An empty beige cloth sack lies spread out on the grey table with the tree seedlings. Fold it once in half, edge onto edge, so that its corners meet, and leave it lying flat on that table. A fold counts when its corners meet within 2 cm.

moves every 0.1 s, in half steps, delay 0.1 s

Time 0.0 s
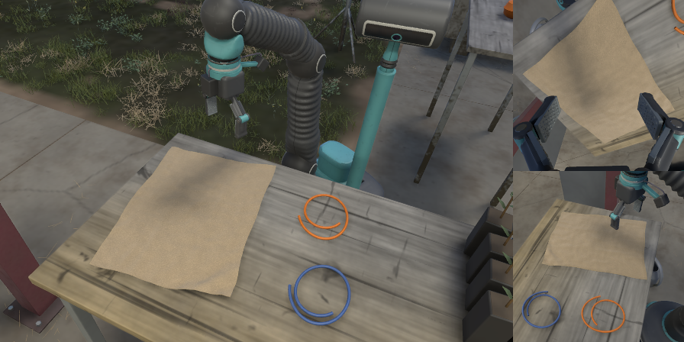C542 R483617419500600500564500423096e533608486

hold
R500504493
R501508480498500501492
R503516462497498502500
R504522445497498502483
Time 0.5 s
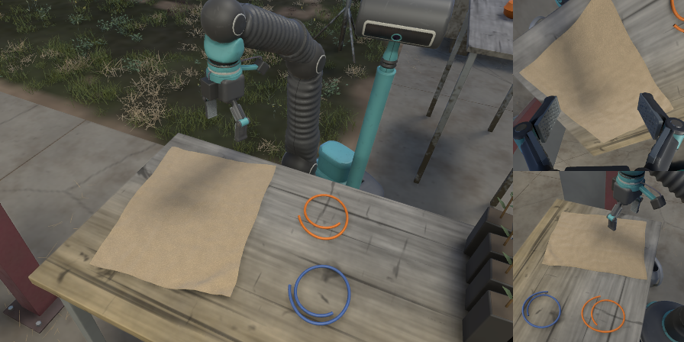C542 R483618416499600499564500423096e532609485

R503532426495498503500
R503536411493496504486
R506538405493496504500
R506540402492496506491
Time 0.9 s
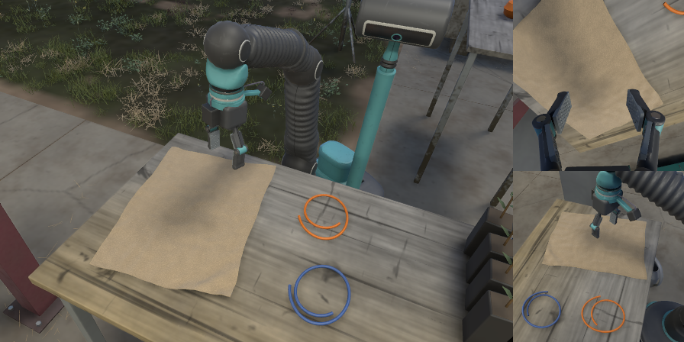C542 R484625400496600496566499425071e530610479

R506540402492496506500
R505540400492496506490
R504542398491496504500
R506540402491496504491
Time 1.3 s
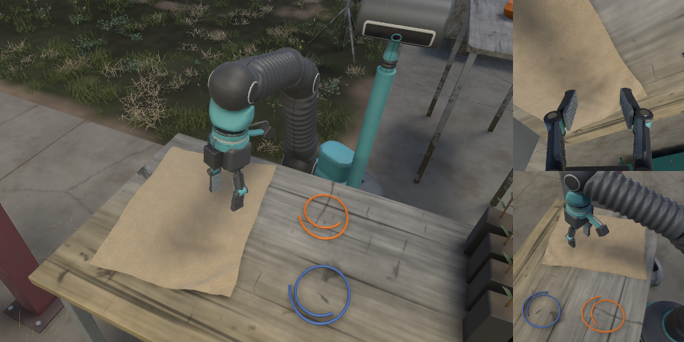C542 R486634378493599491568498427054e527613467

R505540403492498506500
R505540403492496506493
R505538410493496504500
R504532423493498504500
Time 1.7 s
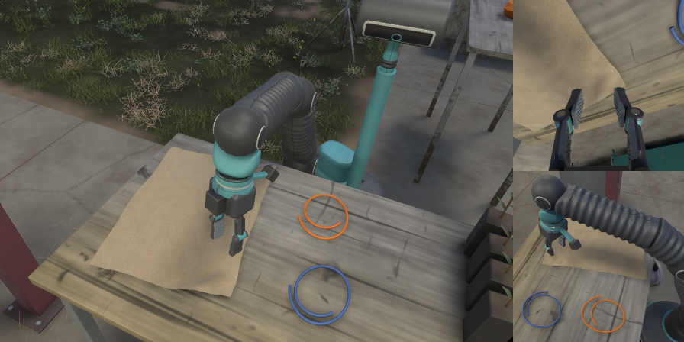C542 R487643358490598486570497429040e524619453

R503524440494498502500
R503516457496498501500
R500510476
R501502490498500501497
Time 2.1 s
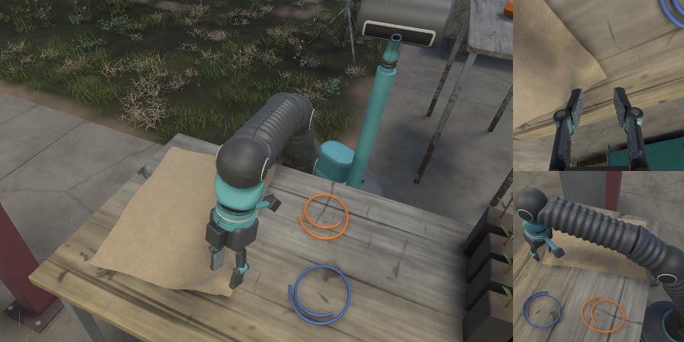C542 R488647346489598483571496430040e522625442

hold
hold
hold
hold
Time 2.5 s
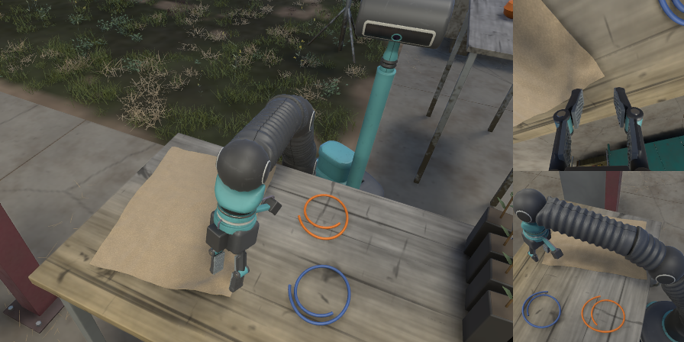C542 R487648345488598482571496430039e522626441

hold
hold
R497518499506500498500
R496536498514500496500
R497548495517500493500
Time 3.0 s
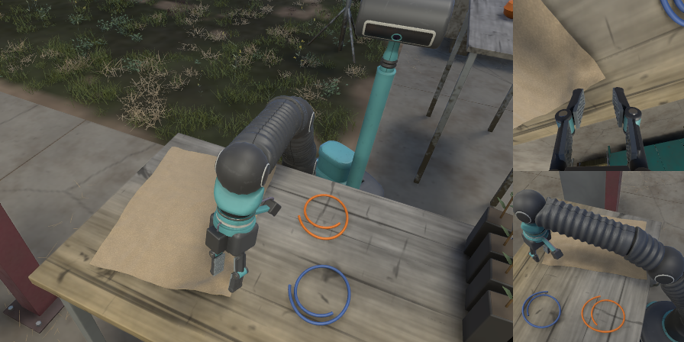C542 R487650345489598485571497430037e522626441

R499550498517500493500
R497546499512500497500
R498534501
R500518500
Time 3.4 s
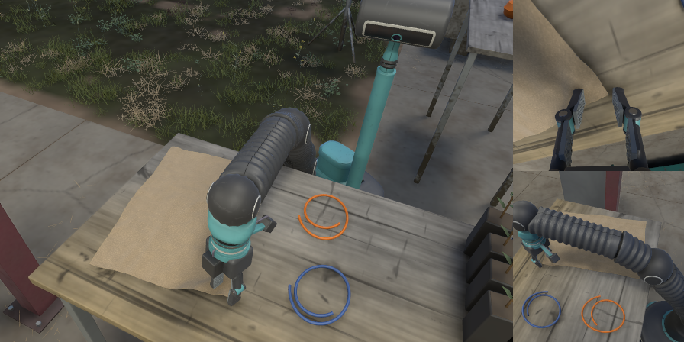C542 R487660345492600495571502429037e520630435

hold
hold
R500504500499500498488
R498504501499500498475
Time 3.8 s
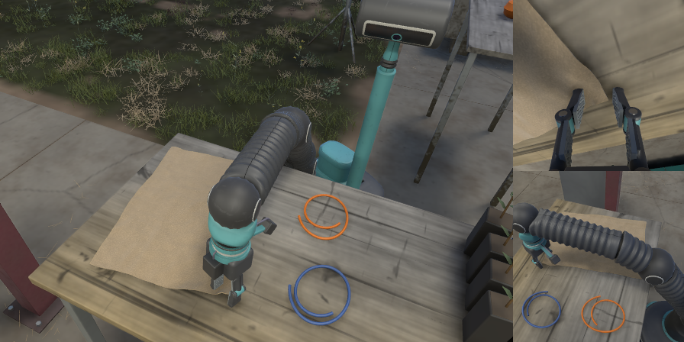C542 R487661345492600495571502429037e520630435

R495502503
R492502506500500500463
R491502508
R491504508
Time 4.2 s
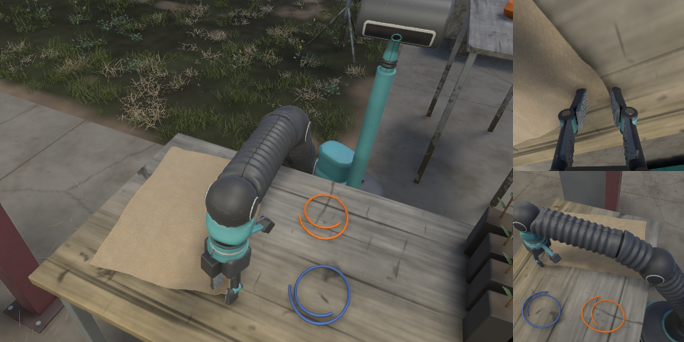C542 R486660346493600495571502430024e520630436

R491504508
R491504508
R492504506
R493502504
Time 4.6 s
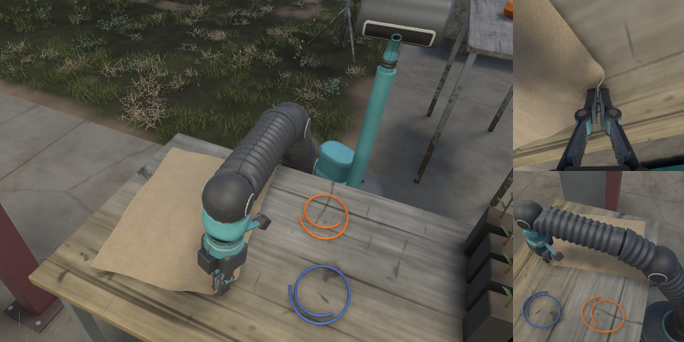C542 R484661347493600495571502430002e520628438

R494490509
R492476517498500501500
R487456528
R485444534498500501500
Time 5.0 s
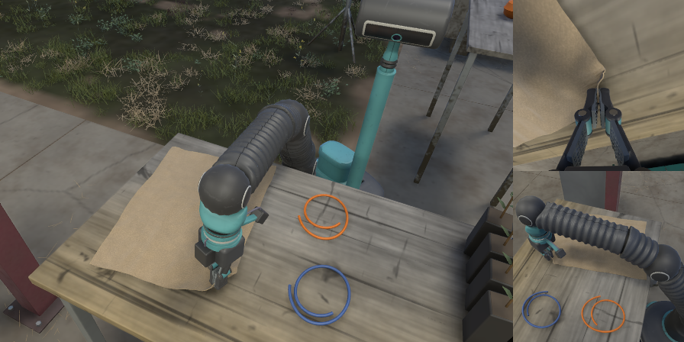C542 R483657350493600494571501430002e519627439

R487450531
R491464523
R496482512
hold
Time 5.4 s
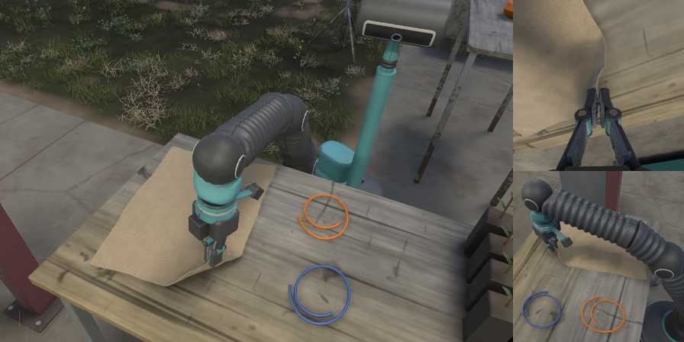C542 R480648356492600494571501430002e519626442

hold
R500500500
R499498503498502501500
R496492515497504499500
R491482530495508496500
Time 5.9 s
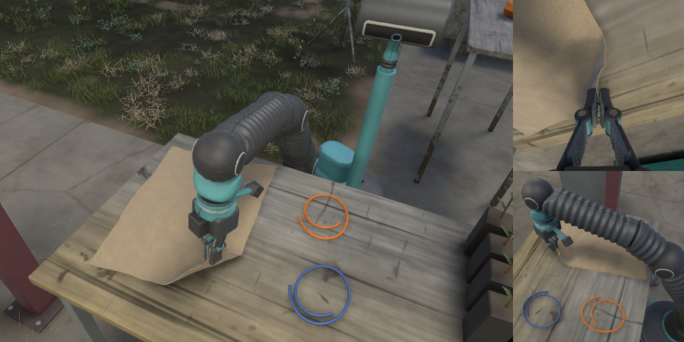C542 R480648356492599494571501429002e519625443

R483470550491516494500
R478460568489520491500
R476456579488522489500
R478458582486524490500
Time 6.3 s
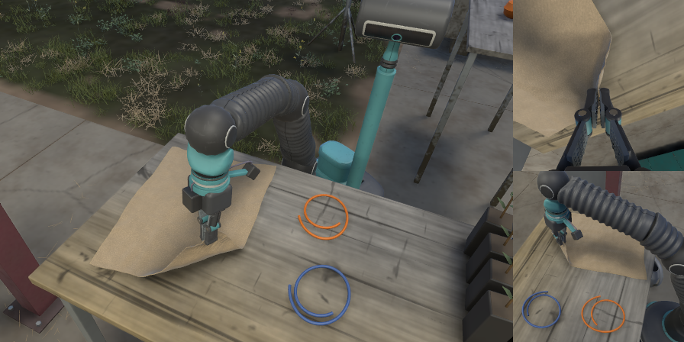C542 R477642366495599488563494423002e519619453

R484462588487524492500
R489468592488526493500
R495476593489526495500
R503480594489526495500
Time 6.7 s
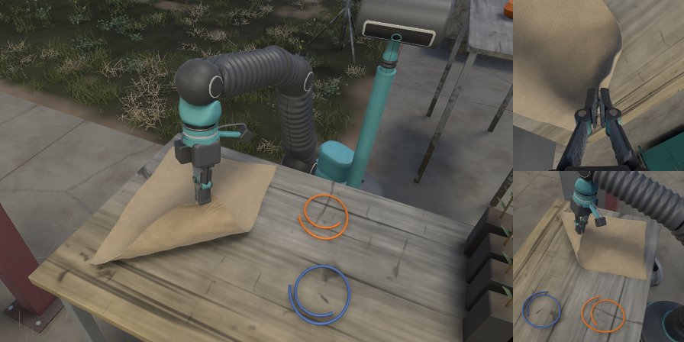C542 R473634384499598479547482414002e524612471

R512488593485524496500
R521498592482524495500
R531506590478524493500
R540512584477524494500
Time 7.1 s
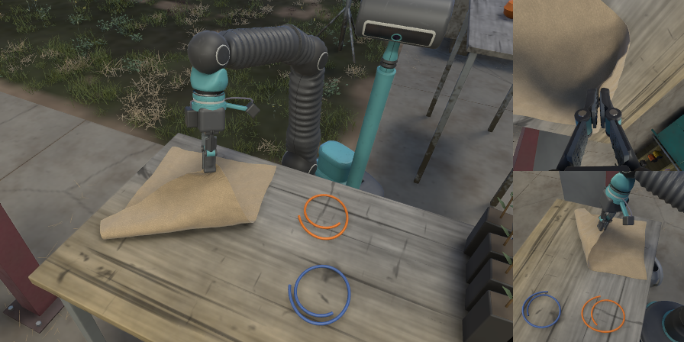C542 R476632404498595469530471409002e536608492

R550512578478524493500
R553514565482522491500
R547512548487516492500
R533508531491512494500
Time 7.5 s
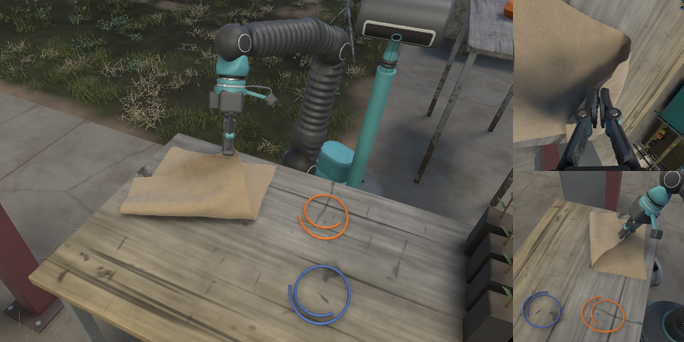C542 R485635421496589454512455412002e556610511

R517504515495506496500
hold
hold
hold
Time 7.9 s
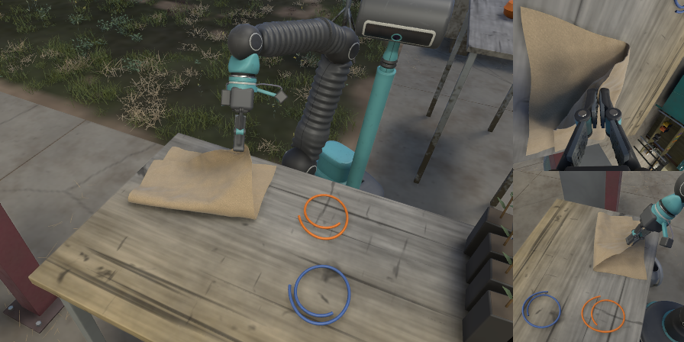C542 R490636425496587450506450413002e562612516

hold
R506494508497506499500
R514486517493514500500
R525478527488522501500
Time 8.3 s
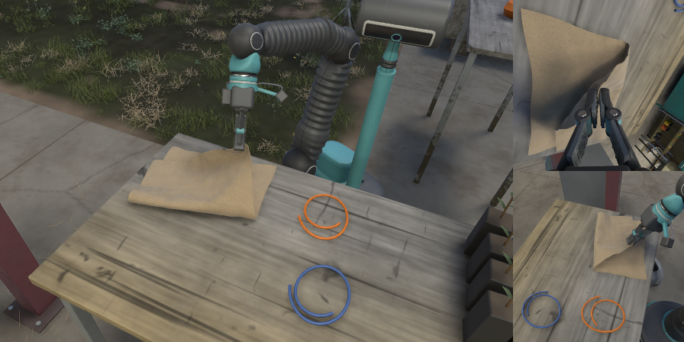C542 R491635426495586449504449414002e562612516

R529474533487526499500
R527476530489524498500
R519484521492518498500
R509494511
